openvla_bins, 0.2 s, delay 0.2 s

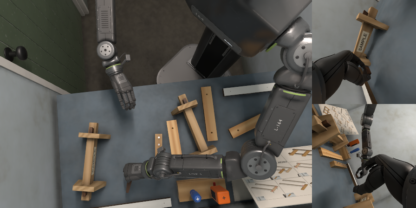R -110 -9 923, 1 80 60, 57 49 -66, 58, tips 13 4 105, 18 75 106, 4 75 105, -11 75 102, -23 75 92. L -99 278 945, -19 56 80, 98 19 11, 8, tips 12 -25 104, 14 -54 105, 5 -37 53, -8 -35 47, -18 -35 43. Base. Camera 1062, 0 -15 -99

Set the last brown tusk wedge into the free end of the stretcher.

128 128 128 128 128 128 184 128 128 128 128 128 128 128 128 128 128 128 128 128 128 128 142 123 112 143 109 116 0 128 128 128 128 128 128 128 128 128 128 127 127 128 128 128 128 128 128
